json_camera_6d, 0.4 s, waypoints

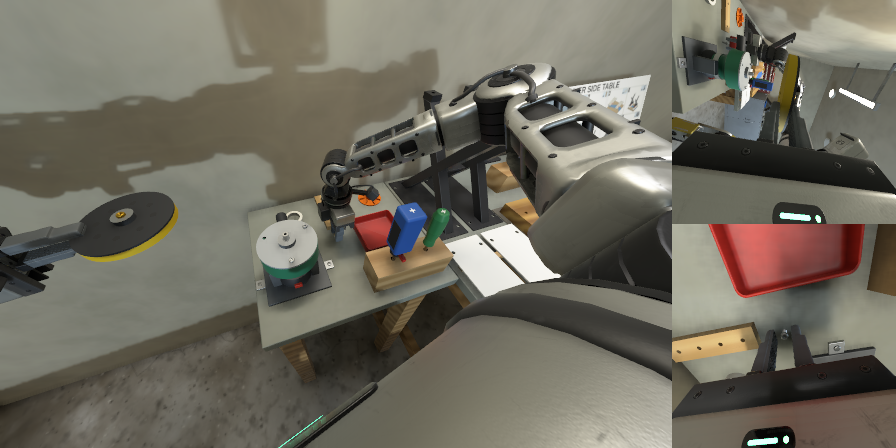R 3 25 616, 0 67 75, 35 70 -63, 21. L -353 18 308, 90 -32 29, 0 -67 -74, 13. Base. Head -30 48. Camera 501, 0 -67 -74
{"right": {"position": [0.003, 0.025, 0.616], "rotation": [0.938, -0.259, 0.231, 0.347, 0.699, -0.626], "gripper": 0.021}, "left": {"position": [-0.353, 0.018, 0.308], "rotation": [-0.428, -0.669, 0.607, 0.001, -0.672, -0.740], "gripper": 0.013}, "base": [0.000, 0.000, 0.000], "head": [-0.522, 0.836]}

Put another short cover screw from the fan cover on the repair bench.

{"right": {"position": [0.001, 0.010, 0.597], "rotation": [0.939, -0.257, 0.228, 0.343, 0.700, -0.626], "gripper": 0.021}, "left": {"position": [-0.352, 0.018, 0.308], "rotation": [-0.428, -0.669, 0.607, -0.001, -0.671, -0.741], "gripper": 0.000}, "base": [0.000, 0.000, 0.000], "head": [-0.522, 0.836]}
